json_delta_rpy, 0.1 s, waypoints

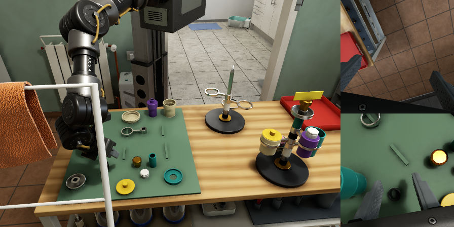R 172 -694 76, -6 53 -84, 99 12 0, 47. L 563 263 393, 0 0 -100, 0 100 0, 110. Base. Camera 636 -1102 647, -40 71 -58, 87 49 0

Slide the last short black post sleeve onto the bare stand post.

{"right": {"position": {"x": -13.5, "y": -16.8, "z": -12.0}, "rotation": {"roll": 0.0, "pitch": 0.0, "yaw": -3.0}}, "left": {"position": {"x": 0.4, "y": 1.2, "z": 0.3}}}
